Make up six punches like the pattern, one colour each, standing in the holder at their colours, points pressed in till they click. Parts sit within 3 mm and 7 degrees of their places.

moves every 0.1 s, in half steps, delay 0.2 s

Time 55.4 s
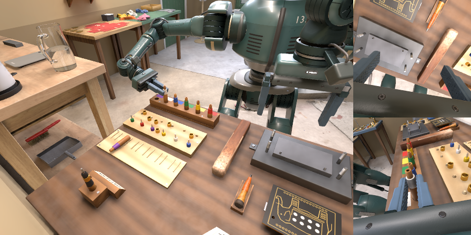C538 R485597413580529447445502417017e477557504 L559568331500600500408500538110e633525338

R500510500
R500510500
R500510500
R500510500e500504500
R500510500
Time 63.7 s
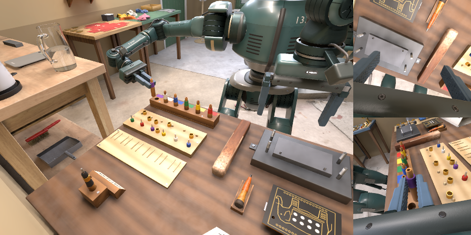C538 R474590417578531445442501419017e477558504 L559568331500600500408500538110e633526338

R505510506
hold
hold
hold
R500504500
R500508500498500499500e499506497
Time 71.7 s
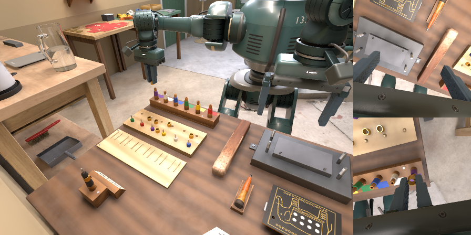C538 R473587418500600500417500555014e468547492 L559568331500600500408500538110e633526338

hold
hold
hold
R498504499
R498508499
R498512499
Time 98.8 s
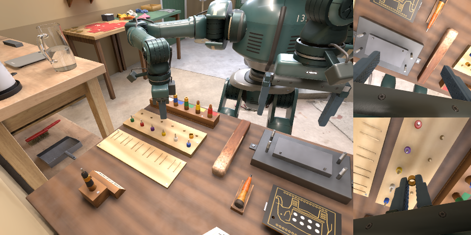C538 R487597376500600500487500599014e459546447 L559568331500600500408500538110e633525338

R559470531501440498500
R559470533501442498500
R559472533500442500500e500486492
R561482534500448500500e502484488
R561494532500460500500
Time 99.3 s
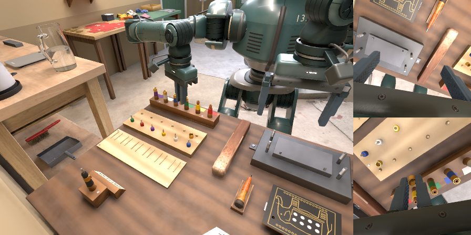C538 R502589385500600500437500578014e459544446 L559568331500600500408500538110e633525338

R547506525503478499500
R531510516
R514508509
hold
hold
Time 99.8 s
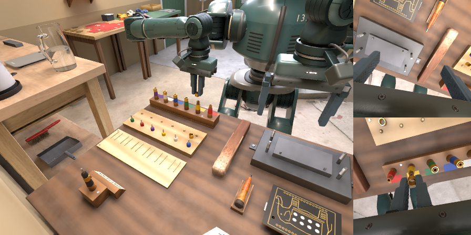C538 R515588393500600501417500555014e460543442 L559568331500600500408500538110e633525338

hold
R500504500
R500508500
R500510500
R500510500498500499500
R500512500
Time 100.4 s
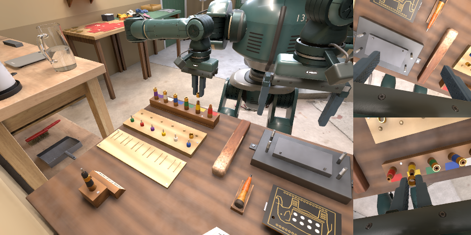C538 R516589393501600501417500556014e460543442 L559568331500600500408500538110e633525338

R500512500
R501512498
R501512498
R498512499
R498510499
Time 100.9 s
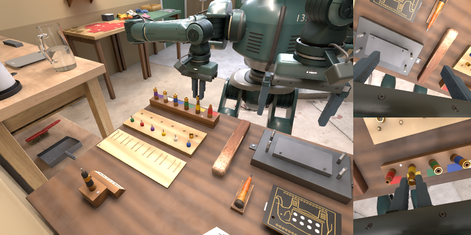C538 R516592393501600500417500555014e460544443 L559568331500600500408500538110e633525338

R500510500
R502512501
R500512500
R500512500
R500508500
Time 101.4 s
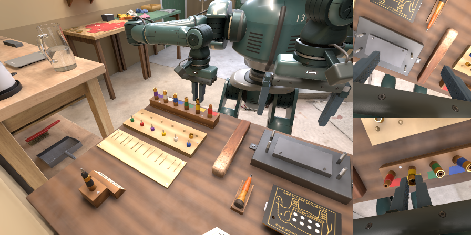C538 R516595393501600501417500555014e460546443 L559568331500600500408500538110e633525338

hold
hold
R500500500499500502515
hold
R500500500500500500500
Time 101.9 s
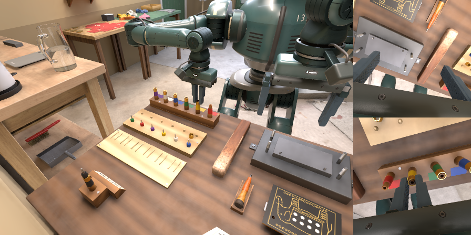C538 R516597393501600500417500556014e460546443 L559568331500600500408500538110e633525338

hold
hold
hold
R498500499
R494494492
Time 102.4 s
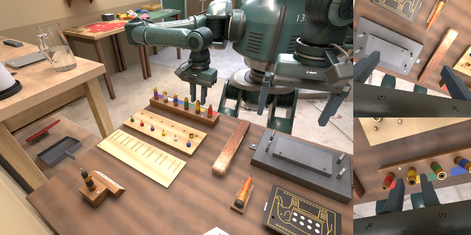C538 R516597393500600500417500556029e460546443 L559568331500600500408500538110e633525338

R489490482
R482490459500502500500
R477498440500504500500
R478514424500506500500
R480530416500508500500
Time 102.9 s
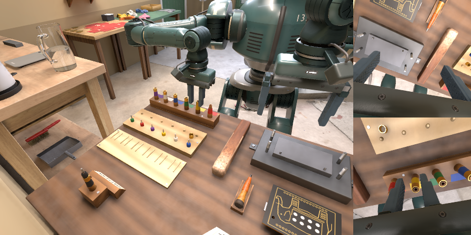C538 R513595387500600500417500556029e460546441 L559568331500600500408500538110e633525338

R483536419500508500500e514508450
R485534428497508501500
R489526448497506501500
R493518468
R498510487
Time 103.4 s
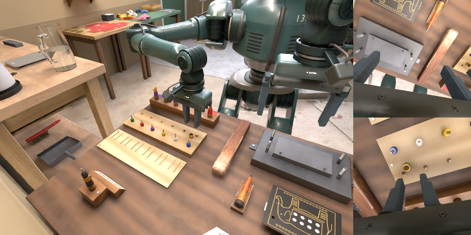C538 R509603367500600500421500562029e463548428 L559568331500600500408500538110e633525338

R499504496
hold
hold
R500506500
R500514500
R500524500
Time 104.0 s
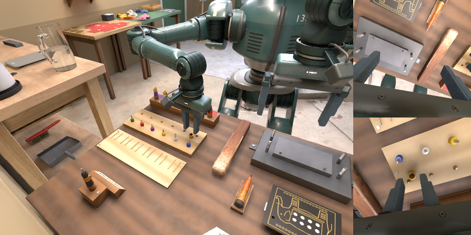C538 R508604364500600500422500562029e465549426 L559568331500600500408500538110e633525338

R500530500
R502528501
R500520500
hold
hold
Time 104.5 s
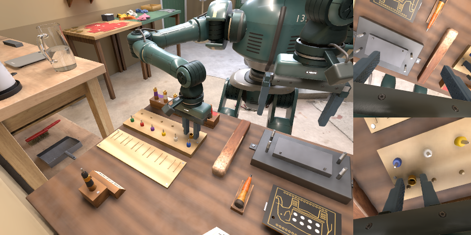C538 R508611364500600500422500562029e465552426 L559568331500600500408500538110e633525338

R500500500500502500472
hold
R500500500500500500500
hold
hold
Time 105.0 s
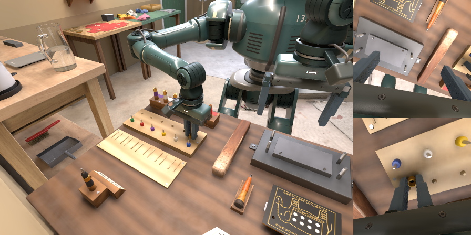C538 R508611364500600500422500563015e465552426 L559568331500600500408500538110e633525338

hold
R500484500
R503466503
R514442515500498500500
R526424529500496500500
R541422549500492500500
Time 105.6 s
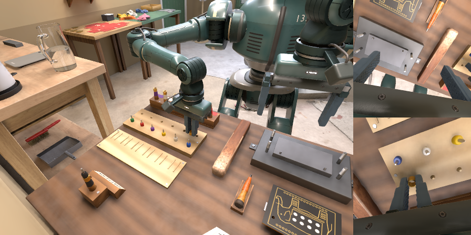C538 R509607365500600500422500563014e465551426 L559568331500600500408500538110e633525338

R555430565500490500500
R559446571502490501500
R558460569503492499500e499474502
R545484552
R529506534
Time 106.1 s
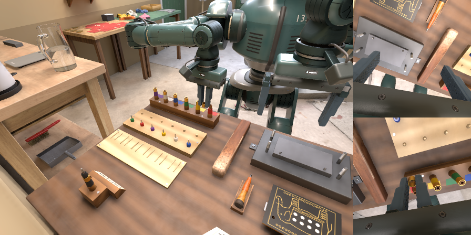C538 R521589380500600499418500557014e464544428 L559568331500600500408500538110e633525338

R514512517
R505506506500500500500
hold
hold
hold
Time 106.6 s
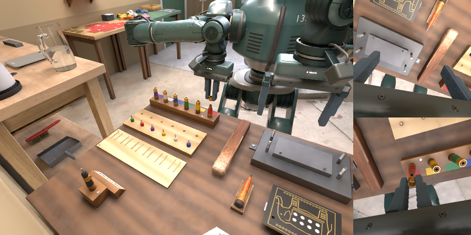C538 R526589386500600500417500556014e464542428 L559568331500600500408500538110e633525338

R501498498
hold
R501500498
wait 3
R500502500
R500506500
R500510500
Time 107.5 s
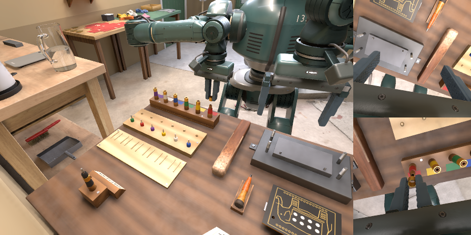C538 R526589386500600500417500556014e464542427 L559568331500600500408500538110e633525338

R500512500
R500512500
R499512502
R499512502
R500512500
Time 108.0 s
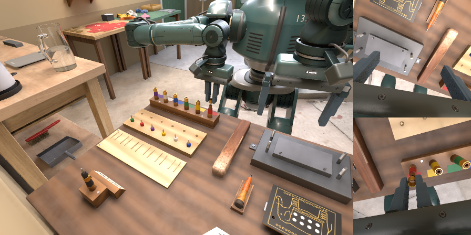C538 R526592386500600500417500556014e464544427 L559568331500600500408500538110e633525338

R500510500
R500510500
R500512500
R500512500
R500510500
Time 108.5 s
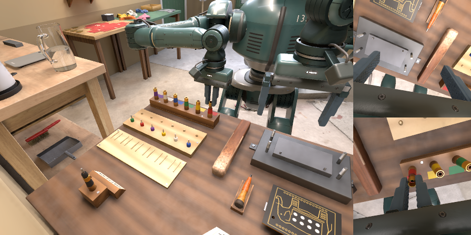C538 R526595386500600500417500556014e464545428 L559568331500600500408500538110e633525338

R500510500
R498508499
R498504499
R500502500
hold
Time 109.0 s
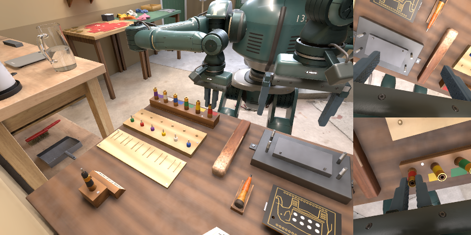C538 R526597386500600500417501556014e464547428 L559568331500600500408500538110e633525338

hold
R500500500500500500510
R500500500500500500507
hold
hold
R495494494
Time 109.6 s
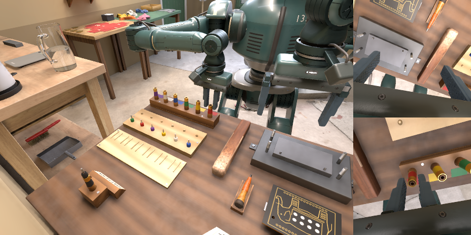C538 R526597386500600500417501556021e464547428 L559568331500600500408500538110e633525338

R488486484
R467484477
R436488478
R408496486
R392504495
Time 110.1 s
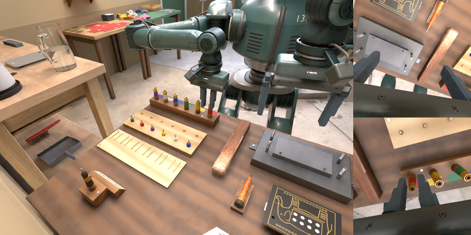C538 R521595382500600500417500556021e463546429 L559568331500600500408500538110e633525338

R386508502
R386510504
R386510504e494498559
R387510504e497494549
R390512503
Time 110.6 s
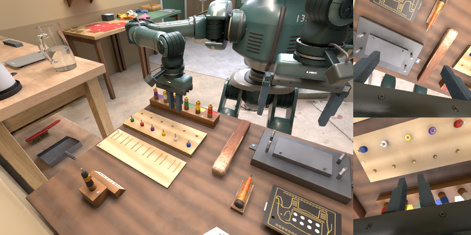C538 R492596381501600500417501556021e459547447 L559568331500600500408500538110e633525338

R394518502
R413520504
R442520503
R468516501
hold
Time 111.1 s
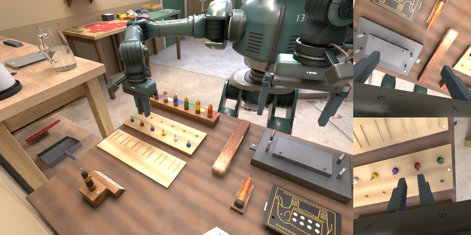C538 R466600382501600500417501556021e459547457 L559568331500600500408500538110e633525338

hold
hold
hold
R500506500
R500514500
R500526500
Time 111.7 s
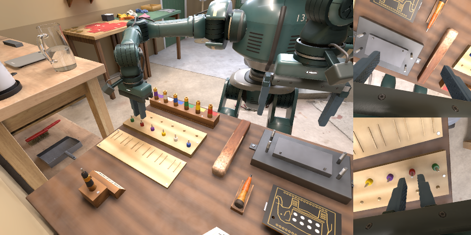C538 R464602382500600500417500556021e459547457 L559568331500600500408500538110e633525338

R502532501
R502528501
R500518500
R498508499
hold
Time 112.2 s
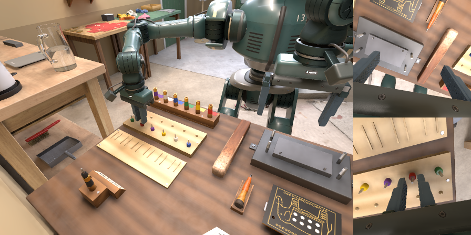C538 R464608382500600500417500556021e459549457 L559568331500600500408500538110e633525338

R500500500
R500500500502500501480
hold
R500500500500500500500
hold
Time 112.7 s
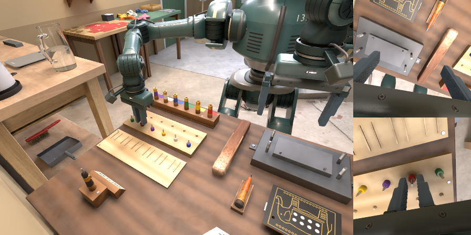C538 R464609382500600500417500556014e459549457 L559568331500600500408500538110e633525338

hold
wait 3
R500486500
R504470499
R521450500
R543438503
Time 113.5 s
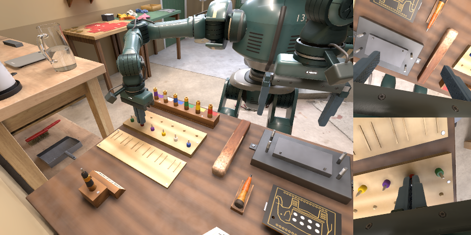C538 R464608382500600500417500556003e459549457 L559568331500600500408500538110e633525338

R572444504
R593460504
R603466505e500486475 Le502500501
R605468506
R603468505
